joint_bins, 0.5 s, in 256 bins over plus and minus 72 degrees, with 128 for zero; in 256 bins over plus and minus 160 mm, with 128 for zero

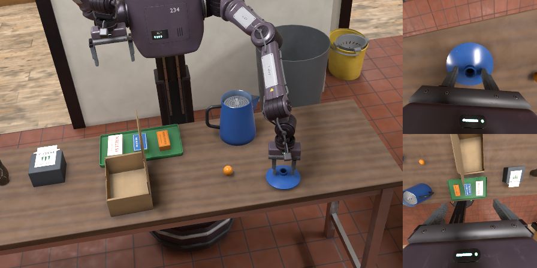R joints -15 147 47 110 -82 56 147, 396 -200 462, 0 0 -100, 0 -100 0, 110. L joints 85 25 -124 40 -61 24 97, 621 334 42, 0 0 -100, -27 -96 0, 55. Torso joints 829. Base. Camera 1896 -62 1310, -77 7 -63, 14 99 -7

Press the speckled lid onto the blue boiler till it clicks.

128 128 128 128 128 128 128 255 128 128 128 128 128 128 128 1 128 128 128 128
